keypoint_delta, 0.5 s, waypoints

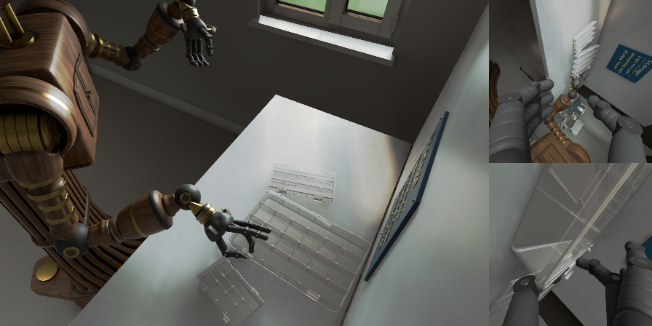R 6 902 458, 73 44 -53, 64 -70 31, 8, tips 0 -10 140, 23 87 141, 0 16 144, -23 86 141. L -141 653 1087, 33 55 -77, 55 -77 -32, 54, tips 0 37 145, 23 -35 146, 0 -35 146, -23 -35 146. Camera 945, 0 75 67, 100 0 0

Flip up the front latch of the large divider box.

R506492492480530501511483499t500485505i500505497m500511503r500506497 L502501499502496499497503502t500500500i500500500m500500500r500500500
